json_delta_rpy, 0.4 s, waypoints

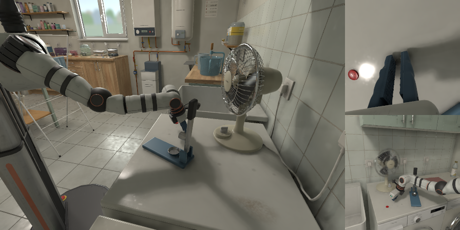R 595 -349 16, 38 -6 -92, -18 -98 -1, 15. Camera 193 -877 421, 47 77 -44, 85 -52 0

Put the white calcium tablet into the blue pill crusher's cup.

{"arm": {"position": {"x": -16.4, "y": -11.2, "z": 25.0}, "rotation": {"roll": -0.4, "pitch": -0.7, "yaw": -5.7}, "grip": 0.00}}
